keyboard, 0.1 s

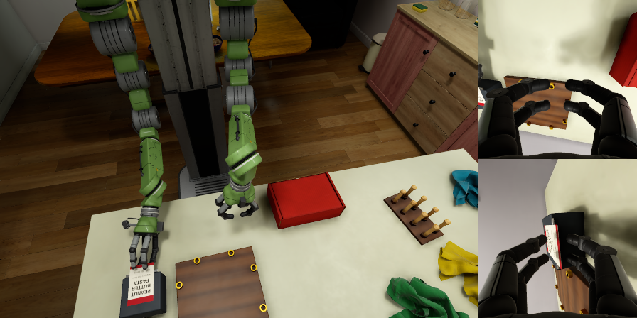R -336 850 233, -4 34 -94, 2 94 34, 30, tips 18 -23 147, 18 22 147, -18 22 147, -18 -23 147. L -31 758 367, -12 99 -10, 97 14 22, 20, tips 18 18 130, 18 -18 131, -18 -18 131, -18 18 131. Base. Camera 929, -2 79 61, 100 3 0

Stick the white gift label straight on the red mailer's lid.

R> x1
